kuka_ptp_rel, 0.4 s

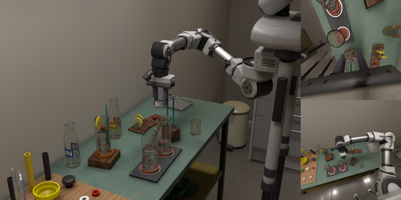R joints 30 110 -76 116 -65 92 -2, 586 219 1074, -1 1 -100, 100 0 -1, 33. Torso joints 653. Base. Camera -78 1536 1701, 44 -81 -39, -88 -47 -1

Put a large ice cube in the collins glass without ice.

PTP_REL {A1 -6.85, A2 -0.11, A3 -0.14, A4 1.53, A5 -0.18, A6 -0.80, A7 8.19}
GRIP(25.0)
